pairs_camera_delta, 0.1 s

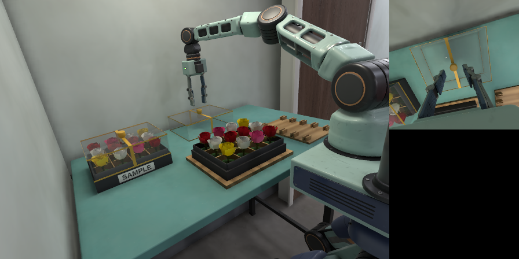R 17 -140 1006, 12 93 35, 84 -28 46, 52. Base. Camera 371, -12 -93 -35

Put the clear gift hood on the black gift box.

position x=+2 y=+21 z=+5 | base forward=+0 left=+0 turn_left=+0.0
